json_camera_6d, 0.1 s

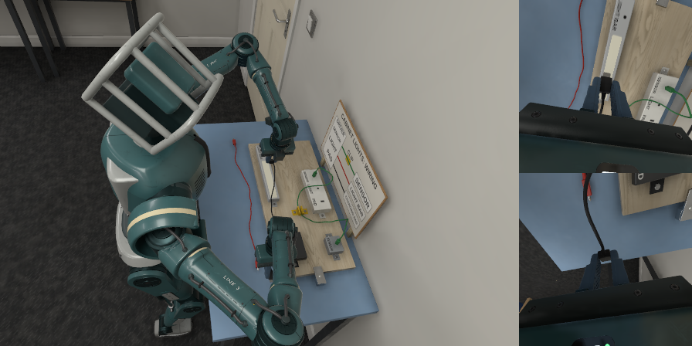R 37 301 1043, -10 75 66, 97 -7 23, 18. L 43 -50 1252, -17 40 90, 97 -8 22, 18. Base. Camera 1129, 13 -60 -79
{"right": {"position": [0.037, 0.301, 1.043], "rotation": [-0.219, -0.658, 0.720, 0.971, -0.075, 0.227], "gripper": 0.018}, "left": {"position": [0.043, -0.050, 1.252], "rotation": [-0.161, -0.912, 0.377, 0.972, -0.081, 0.221], "gripper": 0.018}, "base": [0.000, 0.000, 0.000]}

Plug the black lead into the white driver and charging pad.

{"right": {"position": [0.061, 0.278, 1.056], "rotation": [-0.194, -0.768, 0.610, 0.972, -0.069, 0.222], "gripper": 0.000}, "left": {"position": [0.096, -0.040, 1.242], "rotation": [-0.186, -0.838, 0.514, 0.972, -0.080, 0.221], "gripper": 0.000}, "base": [0.000, 0.000, 0.000]}
